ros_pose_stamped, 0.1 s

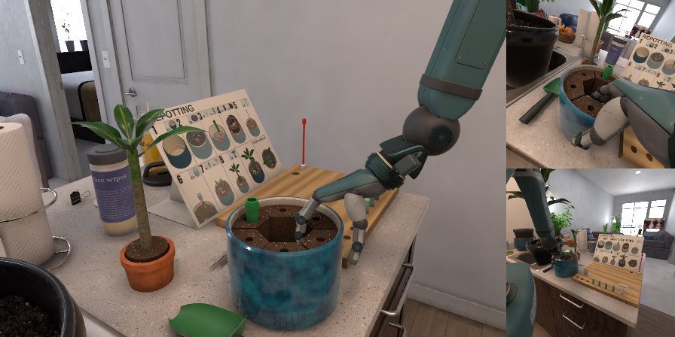R 296 419 1027, -20 36 -91, 89 46 -1, 69, tips 15 5 124, 24 89 125, 7 89 126. Base. Camera -84 759 1358, 82 -45 -36, -49 -87 -3
pose: {position: {x: 0.2961, y: 0.4192, z: 1.0272}, orientation: {x: -0.508, y: -0.835, z: -0.106, w: 0.185}}
gripper: {position: 0.0691}
thumb: {thumb_x: 0.0150, thumb_y: 0.0048, thumb_z: 0.1244}
index: {index_x: 0.0238, index_y: 0.0890, index_z: 0.1255}
middle: {middle_x: 0.0066, middle_y: 0.0889, middle_z: 0.1257}
base: {forward: 0.0000, left: 0.0000, turn_left: 0.000}

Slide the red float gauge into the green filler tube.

pose: {position: {x: 0.3031, y: 0.4202, z: 1.0544}, orientation: {x: -0.510, y: -0.834, z: -0.107, w: 0.182}}
gripper: {position: 0.0484}
thumb: {thumb_x: 0.0150, thumb_y: 0.0164, thumb_z: 0.1244}
index: {index_x: 0.0238, index_y: 0.0827, index_z: 0.1255}
middle: {middle_x: 0.0066, middle_y: 0.0821, middle_z: 0.1253}
